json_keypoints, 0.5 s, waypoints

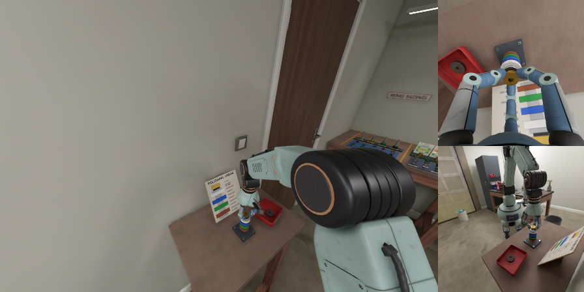R 509 50 127, 1 0 -100, 25 97 0, 21, tips 0 -18 146, 16 9 146, -16 10 146. Base. Camera 64 204 702, 89 -6 -45, -7 -100 0
{"arm": {"points": [508.3, 49.9, 247.0, 504.1, 29.8, 127.0, 514.5, 69.7, 127.0], "thumb": [0.0, -18.4, 145.8], "index": [16.5, 8.8, 145.7], "middle": [-16.0, 9.8, 145.9]}, "base": [0.0, 0.0, 0.000]}

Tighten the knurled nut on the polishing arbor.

{"arm": {"points": [508.4, 50.1, 248.0, 496.4, 46.9, 127.9, 522.2, 52.7, 128.1], "thumb": [0.0, -6.4, 140.3], "index": [0.7, 1.1, 137.5], "middle": [-1.0, 0.5, 137.6]}, "base": [-0.3, 0.1, 0.000]}
